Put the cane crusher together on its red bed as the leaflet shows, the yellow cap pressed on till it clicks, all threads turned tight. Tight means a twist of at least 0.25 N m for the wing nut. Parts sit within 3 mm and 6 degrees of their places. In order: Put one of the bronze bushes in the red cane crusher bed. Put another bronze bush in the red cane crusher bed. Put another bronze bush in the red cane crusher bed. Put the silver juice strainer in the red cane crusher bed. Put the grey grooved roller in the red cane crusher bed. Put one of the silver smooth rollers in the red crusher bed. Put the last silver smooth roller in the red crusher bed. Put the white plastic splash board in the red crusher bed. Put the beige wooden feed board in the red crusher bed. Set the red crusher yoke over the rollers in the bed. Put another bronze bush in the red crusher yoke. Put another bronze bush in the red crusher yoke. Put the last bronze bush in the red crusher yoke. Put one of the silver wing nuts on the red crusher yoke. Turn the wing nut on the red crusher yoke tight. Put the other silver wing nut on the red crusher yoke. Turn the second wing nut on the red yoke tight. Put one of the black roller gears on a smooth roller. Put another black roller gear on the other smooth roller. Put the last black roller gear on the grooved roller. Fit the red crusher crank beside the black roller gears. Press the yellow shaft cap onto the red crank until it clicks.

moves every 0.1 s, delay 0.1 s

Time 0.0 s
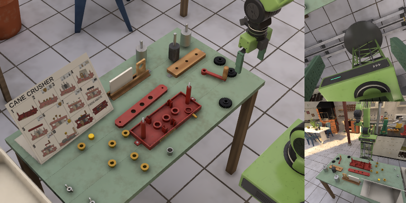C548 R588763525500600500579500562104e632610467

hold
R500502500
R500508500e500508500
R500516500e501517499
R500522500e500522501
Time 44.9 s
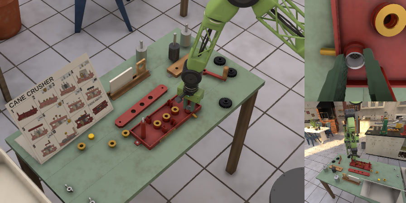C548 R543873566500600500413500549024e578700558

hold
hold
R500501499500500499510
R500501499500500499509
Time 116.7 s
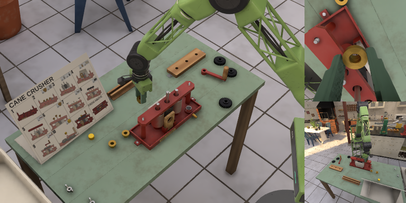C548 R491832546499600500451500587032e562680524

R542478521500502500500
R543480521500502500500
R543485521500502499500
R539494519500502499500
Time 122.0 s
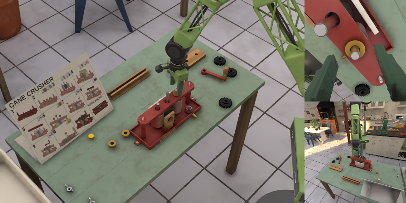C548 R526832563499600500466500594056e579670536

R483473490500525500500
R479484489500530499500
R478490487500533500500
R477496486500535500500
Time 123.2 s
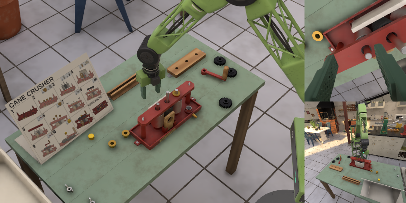C548 R498829546500600500589500546056e568675524

R476511486500536501500
R477510487500535501500
R476511486500535500500
R476511485500536500500
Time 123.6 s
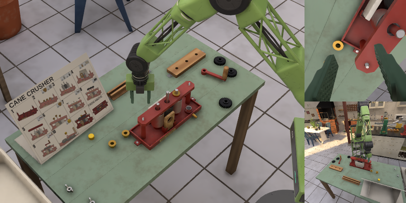C548 R488833540500600500600500494056e560680521

R476511486500536500500
R477512487500535501500
R478517488500533501500
R480526489500529501500
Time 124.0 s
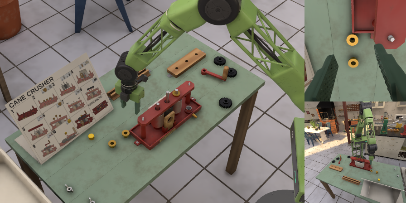C548 R477839534500600500582500443056e552687517

R484536490500524500500
R488545493500517500500
R493547496500511500500
R496541498500505501500
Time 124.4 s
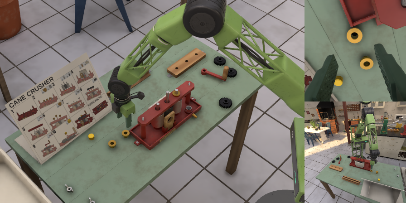C548 R471856530500600500560500420056e541698516

R498530499500502501500
R500514500
R500504500
hold
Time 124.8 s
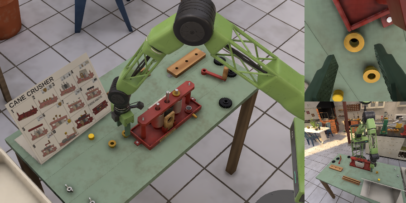C548 R470866530500600500557500418056e534707517

hold
hold
R501501500
R503507502
R505513504
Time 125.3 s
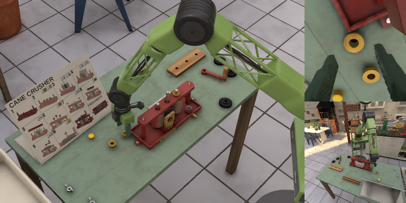C548 R471867530500600500557500418056e534707517

R504517504
R502517502
R500515501
R499510500
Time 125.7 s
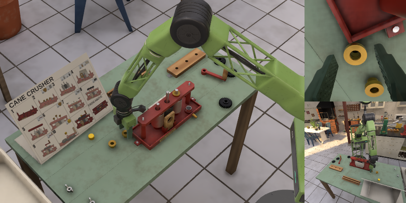C548 R472874531500600500557500418056e532711518

R500505500
R500502500
hold
R500500500500500500466
hold
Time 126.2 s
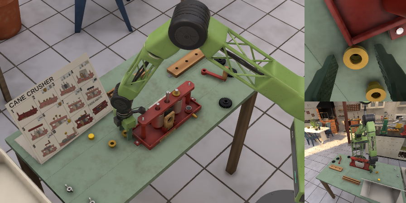C548 R472876531500600500557500418056e530713519

hold
hold
hold
hold
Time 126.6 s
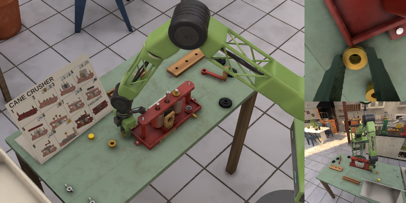C548 R472876531500600500557500418032e531713519

hold
hold
R500489500
R501476500
R502460501
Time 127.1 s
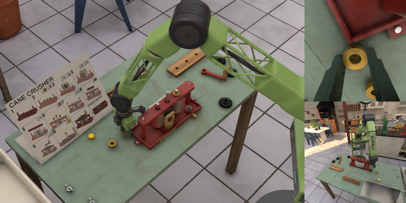C548 R472873531500600500557500418032e531712519

R504451502
R508447504500499499500
R512448506500498499500
R517452508500498500500
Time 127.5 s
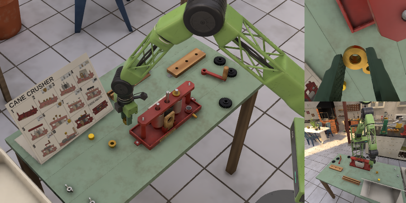C548 R475852532500600500558500419032e541698517

R522455510500498500500
R526461512500497499500
R529469514500496499500
R534476516500496500500
